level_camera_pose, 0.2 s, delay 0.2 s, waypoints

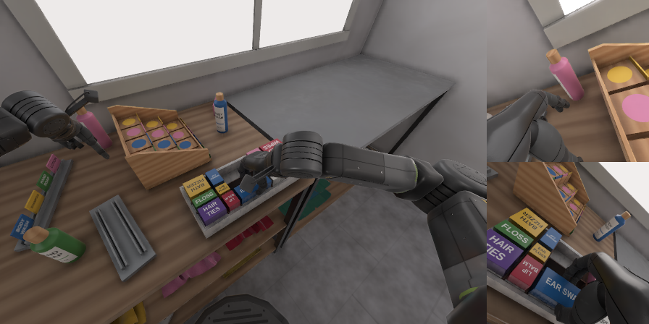R 32 419 298, 0 100 0, -57 0 82, 36, tips 15 21 124, 24 72 125, 6 72 125, -10 43 56, -22 42 51. L -460 400 425, 13 98 14, 77 -1 -64, 94, tips 15 8 124, 24 -101 126, 6 -101 125, -10 -40 66, -22 -39 60. Base. Head -6 40. Camera 493, 1 74 68, 100 -1 0
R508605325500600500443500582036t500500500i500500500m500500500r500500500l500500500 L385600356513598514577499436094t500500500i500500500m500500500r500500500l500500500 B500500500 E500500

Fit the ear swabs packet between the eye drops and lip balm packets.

R508606325500600500443500583022t500510498i499494499m501494498 L385600356513598514577499436093l501501500 E501500
